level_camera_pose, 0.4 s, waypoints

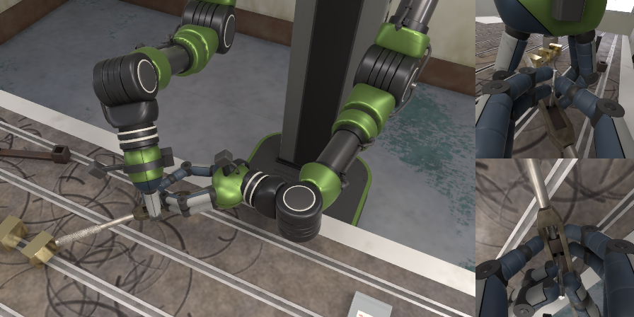R -148 620 442, 0 100 1, -27 -1 96, 22, tips 0 -20 144, 12 18 146, -12 21 146. L -127 584 451, -99 11 -3, -3 0 100, 2, tips 0 9 145, 12 -10 146, -12 -10 146. Camera 1533, 0 75 67, 100 0 0
R463655361500600501473499596022t500500500i500500500m500500500 L468646363401511497497500600002t500500500i500500500m500500500

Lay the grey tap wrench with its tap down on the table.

R463655361500600501473499596007t500528487i500475488m500475489 L468647363401511497497500600000t500495499i500506499m500505498
